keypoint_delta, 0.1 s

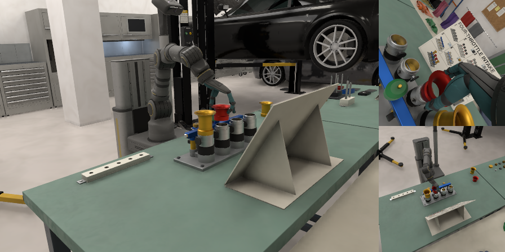R 107 242 1039, 0 100 0, 91 0 -42, 64, tips 12 -2 105, 18 83 106, 3 66 105. Base. Camera 419, -1 28 96, 100 4 0

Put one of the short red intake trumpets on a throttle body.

R499502499514501492487501506t500511501i500494501m500496500 B500500500
